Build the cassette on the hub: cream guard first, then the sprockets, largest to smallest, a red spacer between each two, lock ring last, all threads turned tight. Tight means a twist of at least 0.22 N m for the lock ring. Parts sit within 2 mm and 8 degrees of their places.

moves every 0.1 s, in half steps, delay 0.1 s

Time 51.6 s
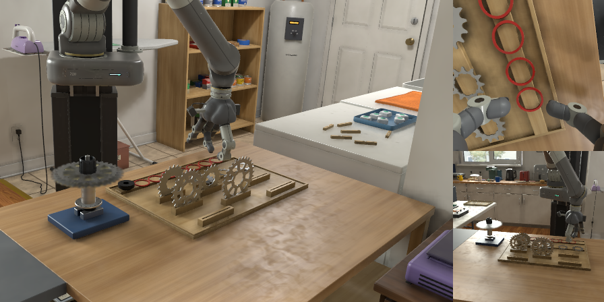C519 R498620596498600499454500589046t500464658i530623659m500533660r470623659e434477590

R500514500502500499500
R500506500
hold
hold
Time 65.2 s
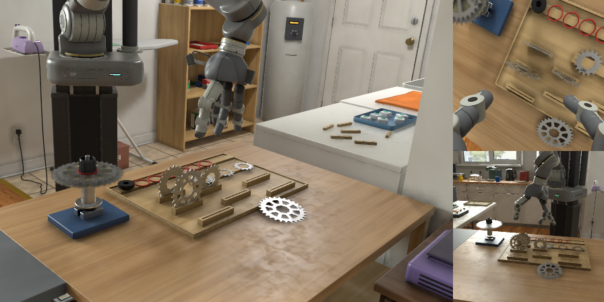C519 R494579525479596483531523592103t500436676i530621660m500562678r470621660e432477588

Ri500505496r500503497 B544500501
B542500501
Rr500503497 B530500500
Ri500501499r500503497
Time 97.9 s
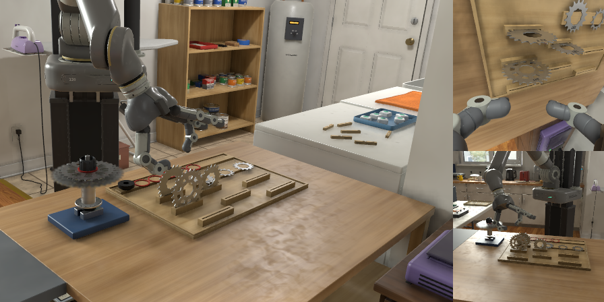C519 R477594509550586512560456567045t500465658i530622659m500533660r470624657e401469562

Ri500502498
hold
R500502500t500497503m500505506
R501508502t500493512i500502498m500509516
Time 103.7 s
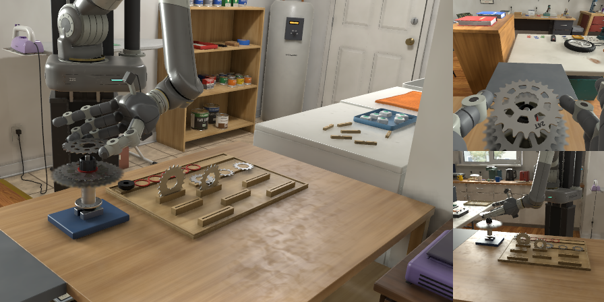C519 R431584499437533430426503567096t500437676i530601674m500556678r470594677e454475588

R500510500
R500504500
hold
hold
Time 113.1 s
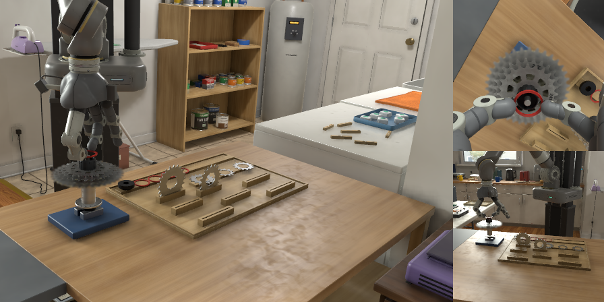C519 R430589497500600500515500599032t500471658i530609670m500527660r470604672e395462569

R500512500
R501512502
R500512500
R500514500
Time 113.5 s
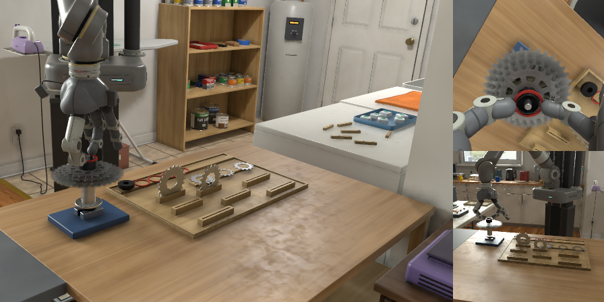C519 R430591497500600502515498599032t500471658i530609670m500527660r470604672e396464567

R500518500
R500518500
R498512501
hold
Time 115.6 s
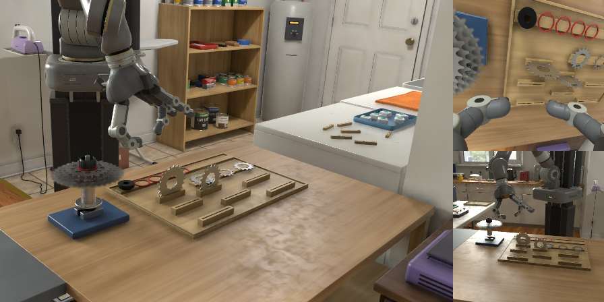C519 R462586518534594507557473578046t500464658i530624658m500534661r470623658e394458575

R535554529506520484500
R516536516503512491500
R505518507
hold
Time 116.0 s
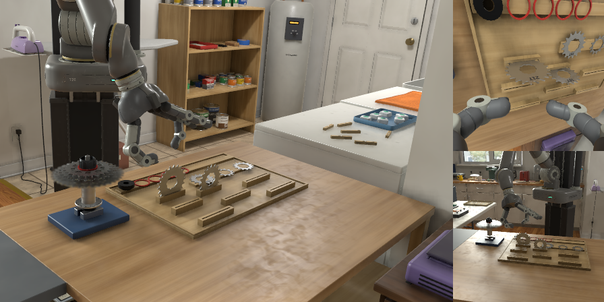C519 R469596523544590506564464568046t500464658i530624657m500534661r470625657e394462570

hold
hold
hold
R501508504t500497503m500505505
R503518508t500493511m500513517
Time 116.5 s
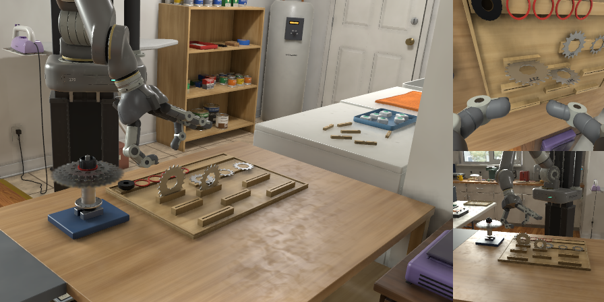C519 R469597523544590505564464568046t500464658i530624657m500534661r470625657e393462569

R504532512t500482517m500516515
R503542515t500474514m500522510
R504546517500502500500m500516503
R508546514
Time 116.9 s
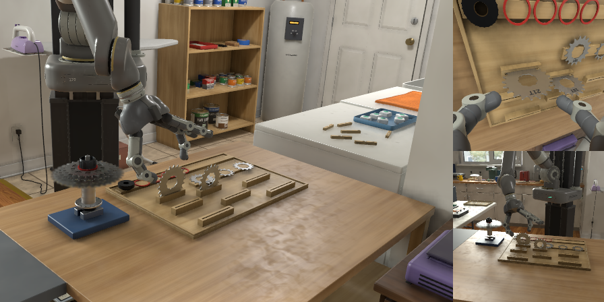C519 R470604526544590506564464568087t500444675i530624657m500555677r470625657e393465565

R508542514m500505501
R506536513
R506524508
R503512505
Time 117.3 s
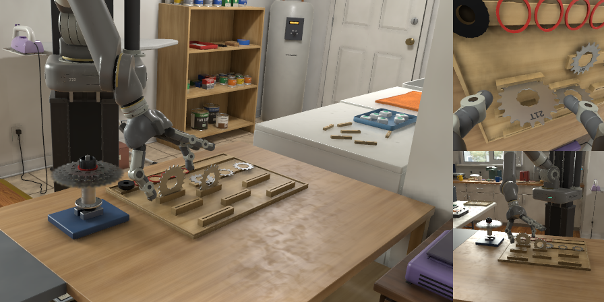C519 R471613529544590505564464568104t500436676i530624657m500563678r470625657e394471560

R501504502
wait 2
Rt500507500m500496500
Rt500513500m500488500
hold
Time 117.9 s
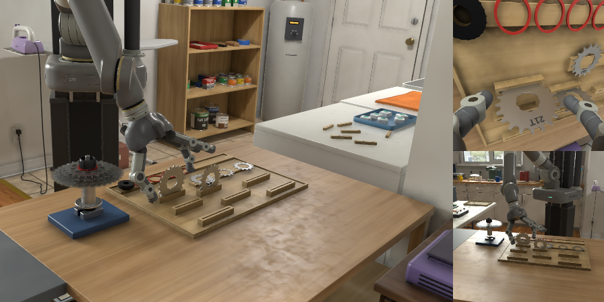C519 R472614529544590505564464568102t500437676i530624657m500562678r470625657e395472559

Rt500503501m500496500
Rt500498500i500499500m500498500r500499501
Rt500501500i500496503m500492499r500496504
Rt500505500i500493506m500488499r500491507
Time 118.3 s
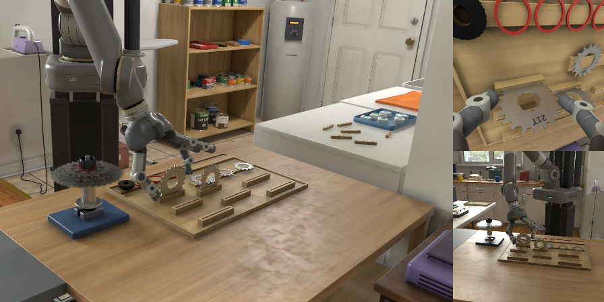C519 R472614529544590505564464568088t500444676i530624658m500555678r470625657e395472559

Ri500492506r500491507
Rt500511499i500492506m500486499r500492506
R498498501499500498500i500492506r500492506
R498494501498500497500t500511499i500492505m500486499r500492505
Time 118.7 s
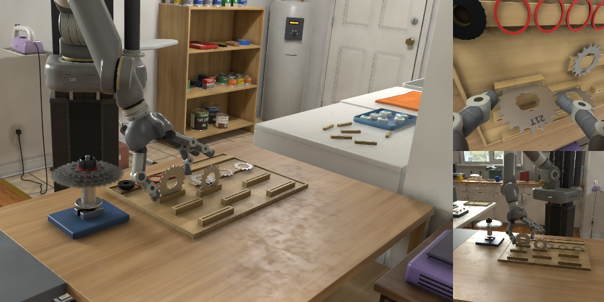C519 R472614529544590505564464568085t500444676i530617663m500552678r470616664e395472559

R498486501498500497500i500492505r500492505
R497478500497498500500i500492505m500485499r500492505
R499466498500494507500i500492505r500492505
R497456495503488518500i500492505r500492504
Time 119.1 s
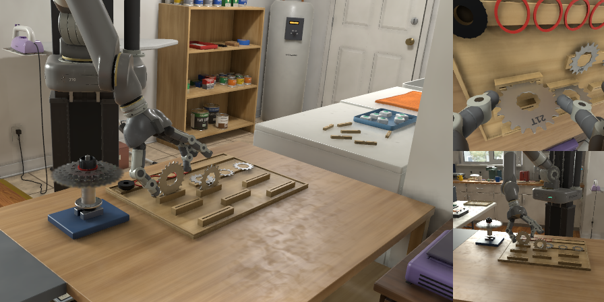C519 R471611529546589504563465569084t500445676i530606670m500552678r470606671e392470561

R491448487502480530500i500492504r500495502
R483446480503472542500e581472543
R474448474503470549500r500496501
R467452467502468552500i500497501
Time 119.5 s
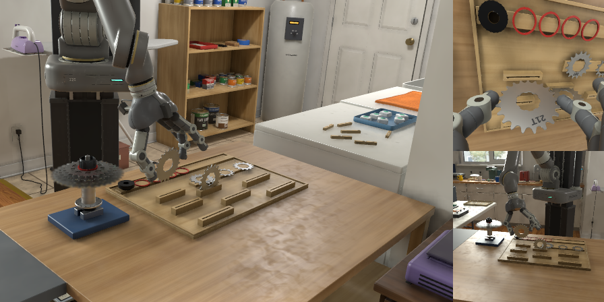C519 R469601527526596510559476577084t500445676i530597675m500552678r470598675e406462570

R466456465502468552500
R463460465502470552500
R460466464502470552500
R460468464501468550500
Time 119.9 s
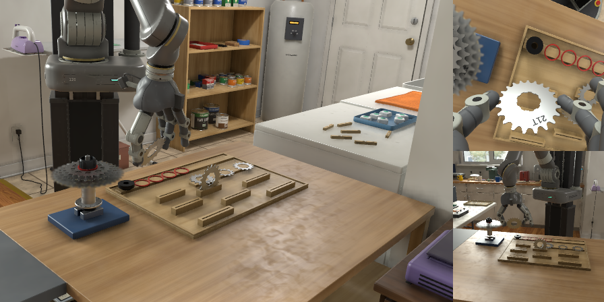C519 R460591520487598513544494589084t500446676i530594676m500553678r470594676e420464572

R460472464502468552500
R458474464502468552500
R456478462502468552500
R455482463502468552500
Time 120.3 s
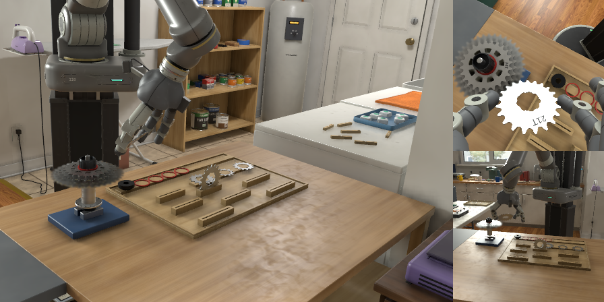C519 R450584512450586507522504597084t500445676i530594676m500552678r470594676e432472571

R455486463502468552500
R454492462501468550500
R453504464501468550500
R455516468501468550500
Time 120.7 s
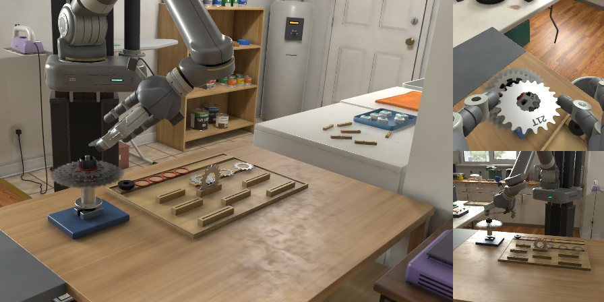C519 R440581504422563493496506600084t500445676i530594676m500552678r470594676e444480571

R468530476500474542500
R480538485500480532500
R489532491501488519500
R495522496500494507500
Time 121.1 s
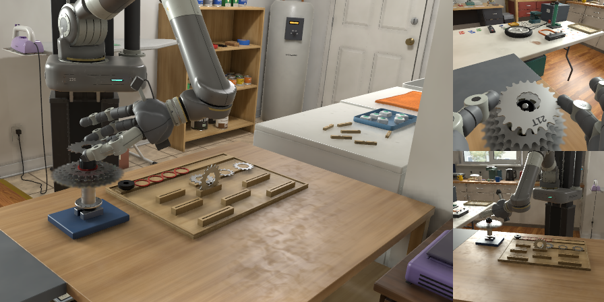C519 R432586498410537478476500597084t500445676i530594676m500552678r470594676e454491571

hold
hold
R501500502
hold
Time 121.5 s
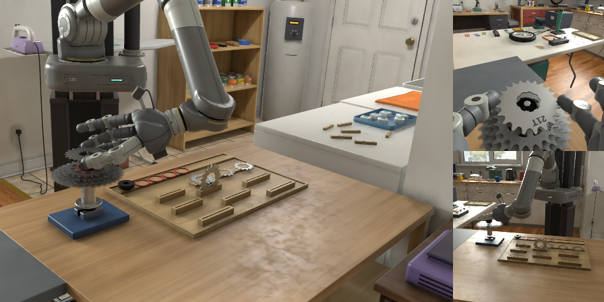C519 R432588497409534475474500596084t500445676i530594676m500552678r470594676e455494571

hold
hold
R499500498500502500500
R499500498500504500500
R500502497502506499500
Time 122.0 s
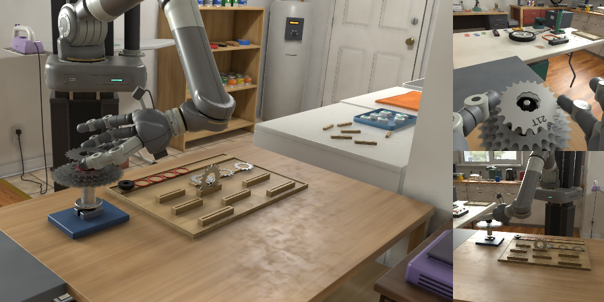C519 R432589497409534476474500597084t500445676i530594676m500552678r470594676e456494571

R500506497502508499500
R500508497502506499500
R502510499
R501510502
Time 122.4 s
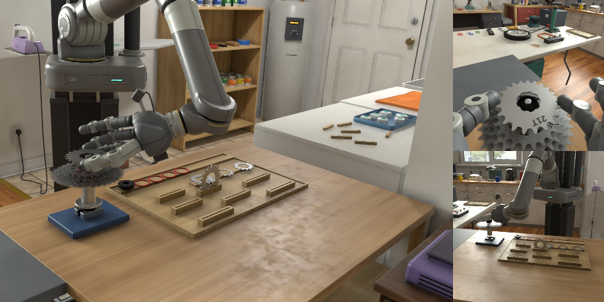C519 R432590497408535481479499598084t500445676i530594676m500552678r470594676e456497569

R500510500
R500510500
R500508500
R500506500
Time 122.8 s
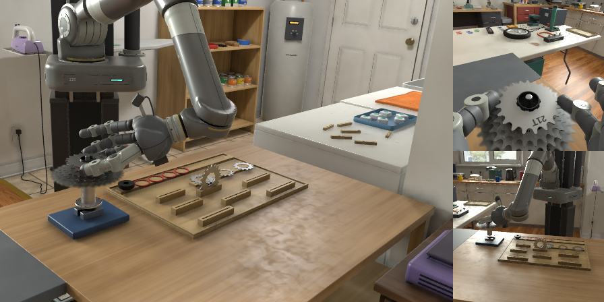C519 R432592497408535481479499598084t500445676i530594676m500552678r470594676e456499568

hold
hold
hold
Rt500505500m500492500
R500502500t500499500m500499500
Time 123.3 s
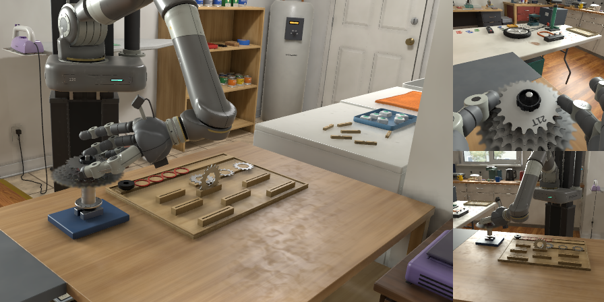C519 R432593497408535481479499598084t500445676i530594676m500552678r470594676e456499568

R500500500t500498500m500501500
Rt500497501m500503500
R498494501t500497501m500504500
R498492501t500491501i500509496m500510500r500509496
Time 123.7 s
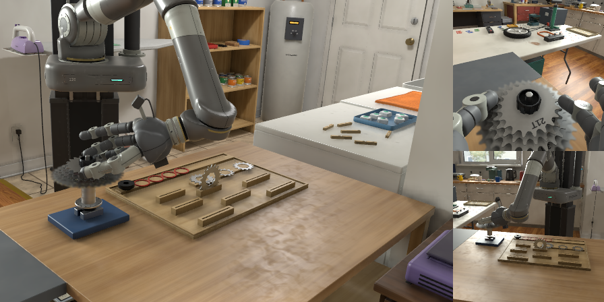C519 R432593497408535481479499598089t500443676i530594676m500555678r470594676e456499568

R500494500t500490500i500517491m500512500r500519490
Rt500490500i500517491
Rt500495499i500516489r500516489
Ri500515489r500513490
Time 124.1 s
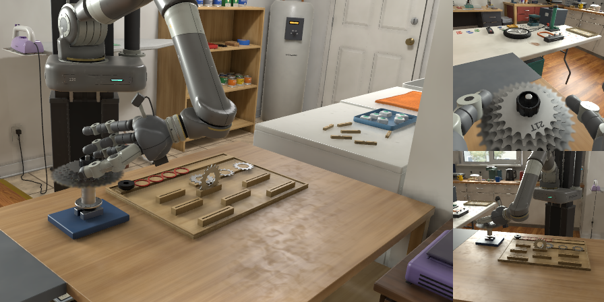C519 R432592497408535481479499598110t500433677i530610668m500566678r470611667e456498568

R500496500t500496499i500513490m500496500r500512491
R502488503502500499500t500505500m500488500
R506478513503500493500t500512500
R518470533507496485500m500488500
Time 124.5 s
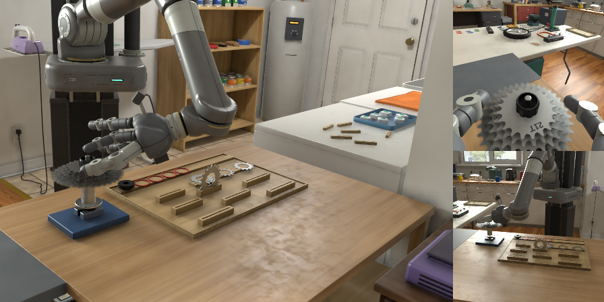C519 R433590497409536481479498598104t500432676i530624657m500560678r470625657e456497569

R530468557510492476500t500509500m500488499
R542482578513490469500t500506500m500488495
R549500591516488464500t500505500m500488490
R552516593518488463500t500507500m500487484
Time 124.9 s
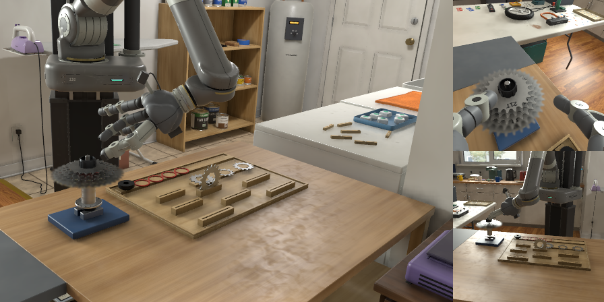C519 R440586511419555479471495596078t500443676i530624657m500545675r470625657e449481575

R552522593518488463500t500508499m500493490
R551528594518488463500t500511492m500497493
R550532592520488462500t500512488m500498497
R550536589519488460500t500512484
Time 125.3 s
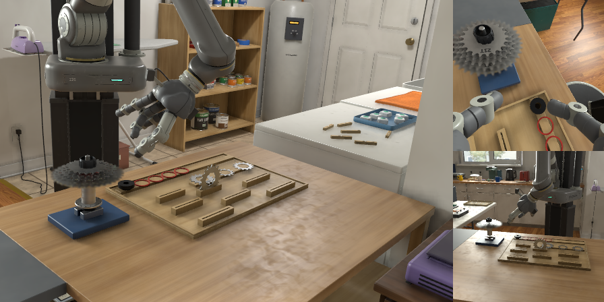C519 R452592532439577480460493591058t500453673i530624657m500535662r470625657e440467582

R549540588519490460500t500509494i500500499m500497498r500499500
R549544588520488462500t500502503i500498502m500494497r500497503
R548548586520488462500t500498503i500501499m500500499r500500499
R546554583519488460500t500500495
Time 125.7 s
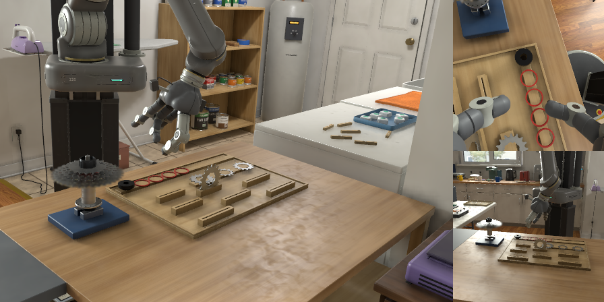C519 R464601551465593486450494586044t500463665i530621660m500531659r470624658e432461585

R542560578519488460500t500502492m500503501
R537568567518488463500t500499499i500502498m500498500r500502498
R528570551517490469500t500498502i500502498m500501501r500505496
R516564533511494478500t500500499i500503497r500503497
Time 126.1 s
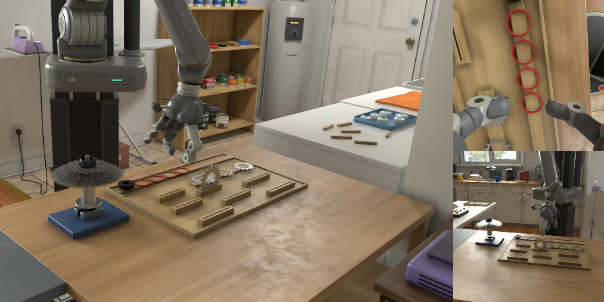C519 R473615568491600496441498581045t500463660i530622659m500532660r470619662e429461582

R509550516507496485500t500502497r500505496
R503532505i500504496m500501500r500505496
R499516498r500505496
R499506498i500504496
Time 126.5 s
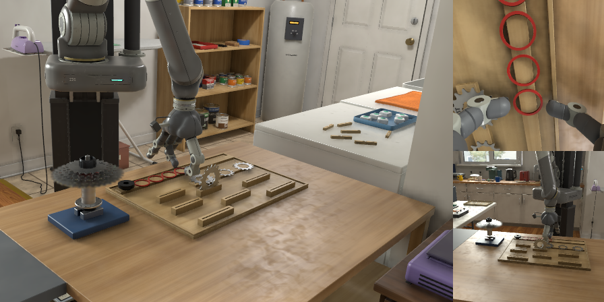C519 R475624571500600500439500579046t500464658i530622660m500533660r470623659e432466577

Ri500503497
hold
hold
Rt500507500m500491500
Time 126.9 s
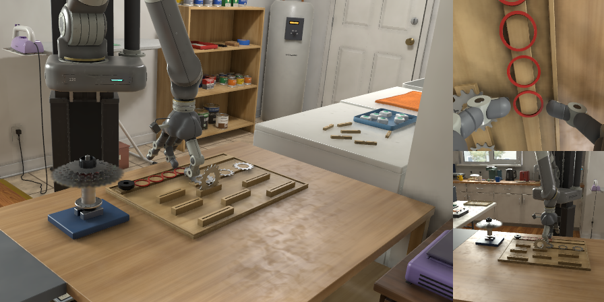C519 R475625571500600500439500579046t500465658i530621660m500533660r470623658e432467576

Rt500510500m500488500
Rt500512500m500488500
Rt500502499i500503497m500499499r500501499
Rt500502498i500501499m500496497r500498501
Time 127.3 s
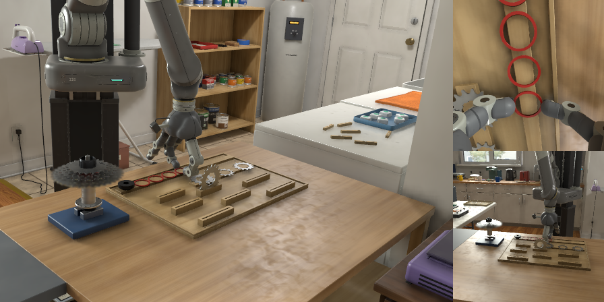C519 R475624571500600500439500579033t500470659i530621660m500527661r470623658e432467576

Ri500497502r500495504
R500500500i500496503m500497498r500494505
R500496500i500496503r500497503
R499486498
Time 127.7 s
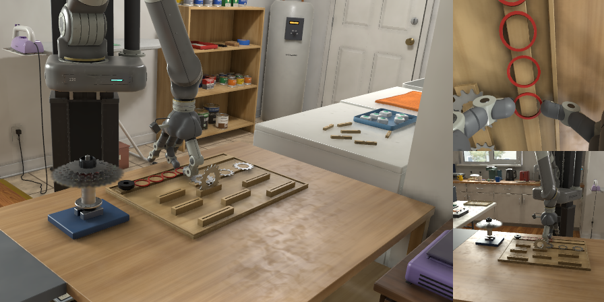C519 R475624571500600500439500579032t500471658i530613666m500526659r470615666e432467576

R498472497500502500500i500501499r500499501
R490454485500508500500
R479436466500516500500i500502498r500497502
R467426445500520500500r500499501
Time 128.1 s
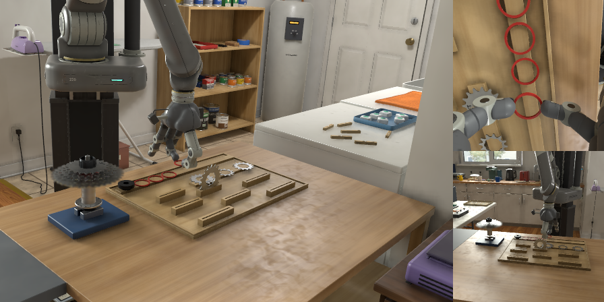C519 R474617568500600500442500582032t500471657i530609669m500526659r470614666e427463578

R454428427500526500500
R448434415501528502500r500499501
R446438408503528500500r500499500
R444444405502530499500
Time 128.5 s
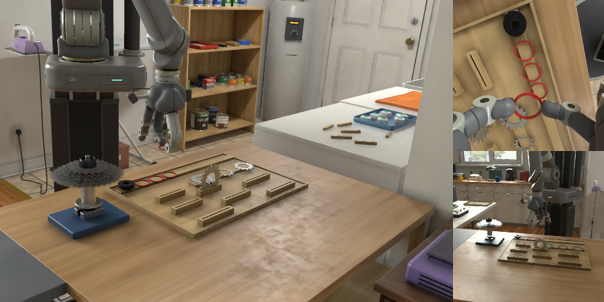C519 R464601552500600500459500591032t500471657i530607671m500526659r470612667e411455581

R440450403500530500500
R441452402498530501500
R440456400498530501500
R440460400500528500500
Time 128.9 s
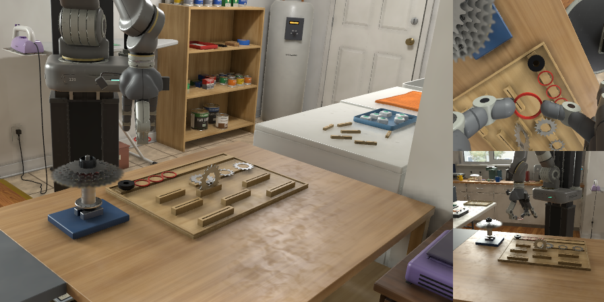C519 R451590531500600500481500598032t500471657i530607671m500526659r470606671e400453582

R439466399500528500500
R439474399498528501500
R440488403498528501500
R448504415500526500500
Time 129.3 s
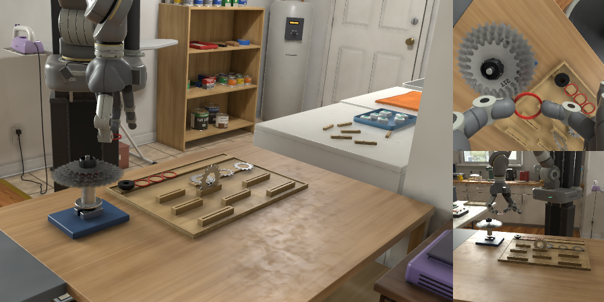C519 R438583509500600500502500600032t500471657i530607671m500526659r470606671e395456578

R461522437500520500500
R476530463498512501500
R491524484
R500512497
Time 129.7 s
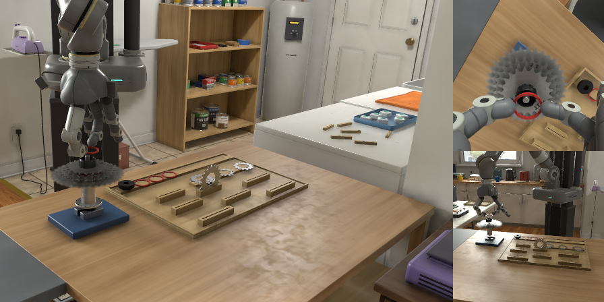C519 R430588497500600501515499599032t500471657i530607671m500526659r470606671e392462569

R501506502
hold
hold
hold
R498500501
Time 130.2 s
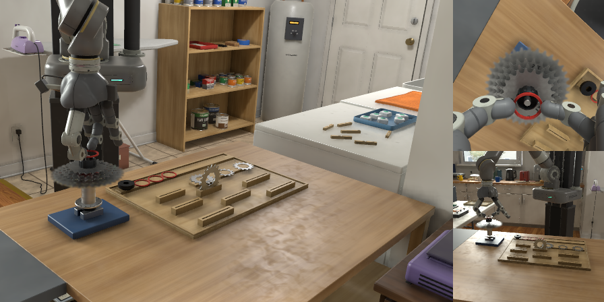C519 R430589497500600500515500599032t500471657i530607671m500526659r470606671e393463568

R497502500
R497506500
R497510500
R498512501
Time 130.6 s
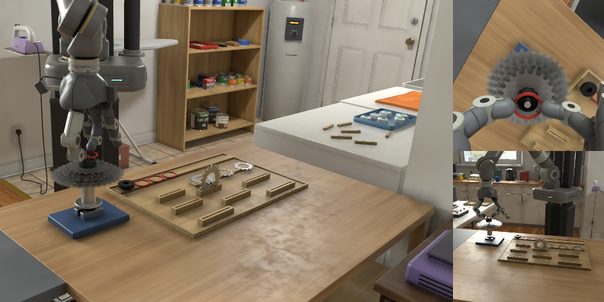C519 R429590497500600500515500599032t500471657i530607671m500526659r470606671e392463568

R500512500
R500512500
R499512498
R500514500
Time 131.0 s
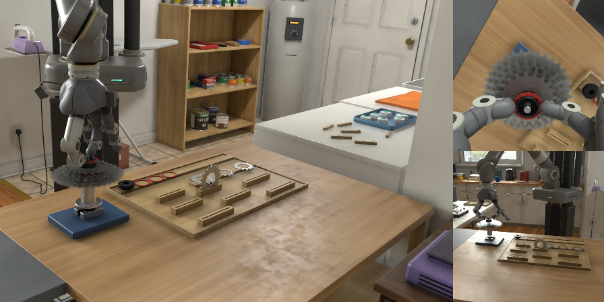C519 R429592497500600500515500599032t500471657i530607671m500526659r470606671e392464567

R500512500
R500508500
hold
Ri500506496m500498500
